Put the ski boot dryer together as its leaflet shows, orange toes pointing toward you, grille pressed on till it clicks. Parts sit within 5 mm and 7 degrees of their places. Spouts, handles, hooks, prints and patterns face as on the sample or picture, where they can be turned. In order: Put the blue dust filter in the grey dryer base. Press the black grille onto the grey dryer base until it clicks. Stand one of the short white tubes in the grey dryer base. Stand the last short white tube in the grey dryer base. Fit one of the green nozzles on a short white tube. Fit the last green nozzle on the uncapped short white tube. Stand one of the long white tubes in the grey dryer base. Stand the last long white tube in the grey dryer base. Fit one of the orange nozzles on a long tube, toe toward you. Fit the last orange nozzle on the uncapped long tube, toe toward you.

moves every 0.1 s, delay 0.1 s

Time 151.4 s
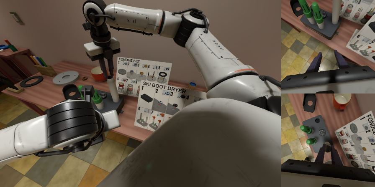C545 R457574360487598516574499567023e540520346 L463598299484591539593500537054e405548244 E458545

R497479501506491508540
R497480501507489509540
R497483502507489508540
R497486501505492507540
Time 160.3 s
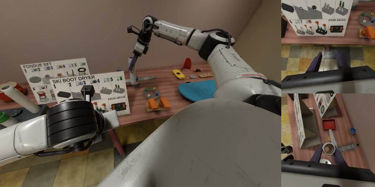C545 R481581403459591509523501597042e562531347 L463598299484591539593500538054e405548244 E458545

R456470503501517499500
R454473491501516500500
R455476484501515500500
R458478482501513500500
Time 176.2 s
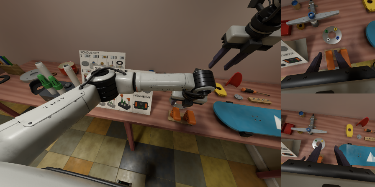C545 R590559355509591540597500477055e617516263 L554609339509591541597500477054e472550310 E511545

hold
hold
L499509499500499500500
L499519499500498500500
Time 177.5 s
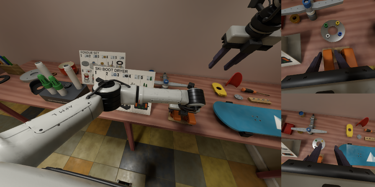C545 R590559355509591540597500477055e617516263 L553626339509591541598500480054e473558308 E511545

hold
hold
hold
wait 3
L500495500
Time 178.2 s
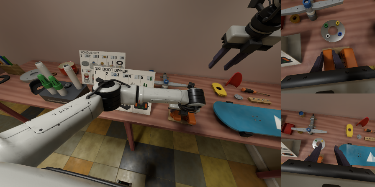C545 R590559355509591540597500477055e617516263 L553626339509591541598500480035e473558308 E511545

L500490500
L500483500
R499502499 L497478500
R496511495 L487470503
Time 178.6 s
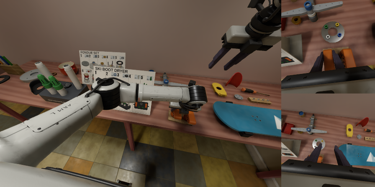C545 R590559355509591540597500478055e617517263 L553620339509591541598500479035e472555309 E511545

R491522489 L474464506
R486534484500501500500 L463466510
R484542480 L456471512
R483546479500501500500 L452476513
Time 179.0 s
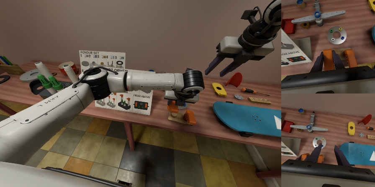C545 R585571350509591540597500477055e621522260 L541606342509591542598500479035e457548316 E511545

R483546479500501500500 L451479513
R483545479500502500500 L450481513
R483546480e503513499 L449482513
R484546481500501500500e501512501 L449482513
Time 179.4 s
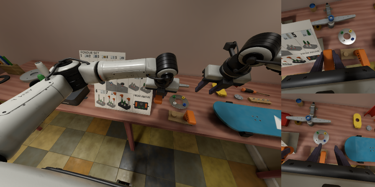C545 R578591340511591541597500474055e623529259 L519596348509591541598500479035e436545318 E511545

R486543482 L449484513
R490534487 L449484514
R494523493500500500500 L449485514
R497512497 L449486513
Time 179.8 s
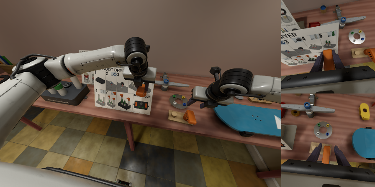C545 R573607334511591541596500474055e623534260 L497589353509591541598500479035e415542314 E511545

L449486513
L449486514
L449486514
L448487513
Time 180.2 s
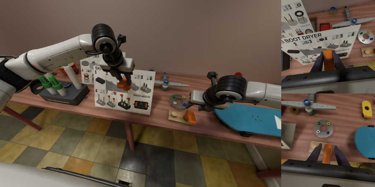C545 R572609333511591541597500474055e623534260 L474582359509591541598500479035e398540306 E511545

L448487513e468493477
L449487514
L449487514
L448487514
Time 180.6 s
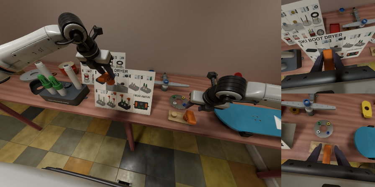C545 R572609334511591541596500474055e623534260 L451577365509591541598500479035e385539295 E511545

L448487514
L449487513
L449488513
L449488514
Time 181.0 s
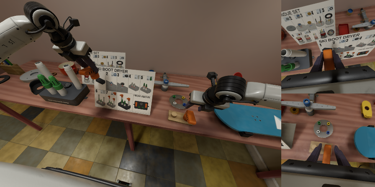C545 R572610333511591541597500474055e623534260 L428572371509591541598500479035e378538288 E511545

L448488514
L448488513
L448488513
L448489514
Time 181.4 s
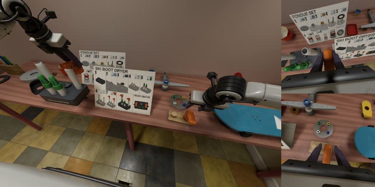C545 R572609333511591541596500474055e623534260 L405566377509591541598499479035e376536285 E511545

L451490514
L461494511
L473498507
L486500504
